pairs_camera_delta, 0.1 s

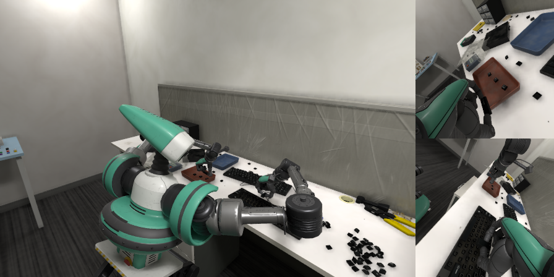R 276 281 1048, 1 94 34, -63 -25 74, 4, tips 18 33 107, 19 59 108, 7 44 64, -10 42 58, -22 41 52. L -12 214 1273, 1 94 33, 63 25 -74, 21, tips 17 -21 107, 17 -71 107, 6 -44 64, -10 -42 57, -22 -41 52. Base. Camera 702, -1 -94 -33

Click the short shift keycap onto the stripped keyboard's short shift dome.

R: position x=+0 y=+0 z=+0 grip=-3 thumb thumb_x=+0 thumb_y=+3 thumb_z=-1 index index_x=+0 index_y=-3 index_z=-1 middle middle_x=+0 middle_y=+0 middle_z=+0 ring ring_x=+0 ring_y=-1 ring_z=+0 little little_x=+0 little_y=+0 little_z=+0 | L: position x=+0 y=+0 z=+0 grip=-15 thumb thumb_x=+0 thumb_y=-3 thumb_z=-1 index index_x=+0 index_y=+4 index_z=-1 middle middle_x=+0 middle_y=+0 middle_z=+0 ring ring_x=+0 ring_y=+0 ring_z=+0 little little_x=+0 little_y=+0 little_z=+0 | base forward=-7 left=-50 turn_left=+0.6
